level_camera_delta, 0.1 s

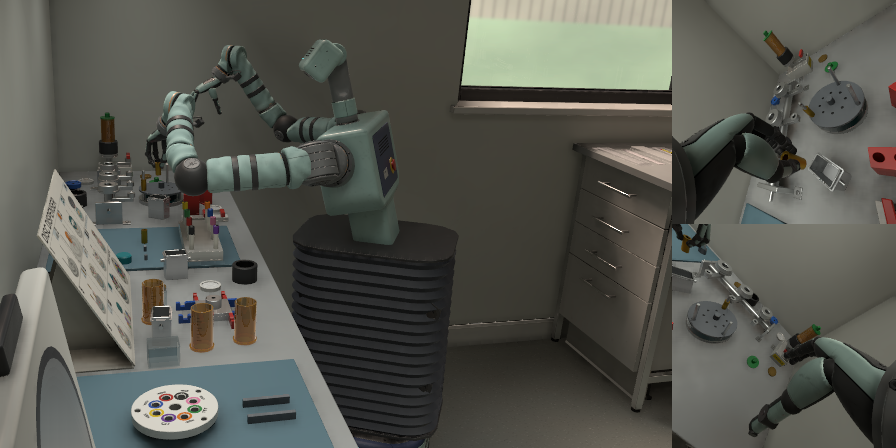R -403 469 2441, 0 100 0, -96 0 -27, 81, tips 13 -10 103, 18 89 104, 3 90 105. L -468 553 2058, 1 100 -1, 83 -1 -56, 7, tips 13 -28 104, 20 -46 105, 5 -50 105. Base. Camera 713, 2 32 95, 100 -6 0

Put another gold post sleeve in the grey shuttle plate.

R500500500500500500500t500500500 L495496553501500501493t501490497i499505498m500507497 B500500500
